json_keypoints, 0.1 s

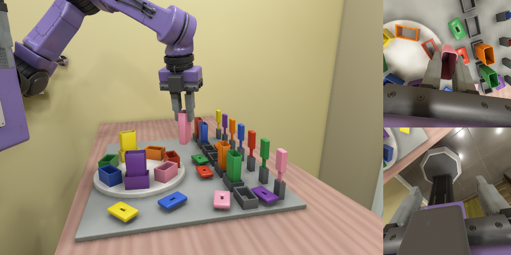R 335 -130 1177, 0 0 -100, 0 -100 0, 94. L 540 214 1036, 4 21 -98, 99 -16 0, 22. Base. Camera 646 -385 1174, -14 95 -27, 99 14 -1
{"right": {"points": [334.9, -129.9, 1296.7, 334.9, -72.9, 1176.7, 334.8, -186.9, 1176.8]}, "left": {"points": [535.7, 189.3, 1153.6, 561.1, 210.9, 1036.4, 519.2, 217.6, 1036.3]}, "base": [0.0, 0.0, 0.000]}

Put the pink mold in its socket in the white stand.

{"right": {"points": [334.6, -130.1, 1296.8, 334.7, -73.0, 1176.8, 334.6, -187.0, 1176.8]}, "left": {"points": [507.6, 138.1, 1143.4, 533.5, 155.9, 1026.2, 499.0, 167.8, 1026.0]}, "base": [0.1, 0.0, 0.000]}
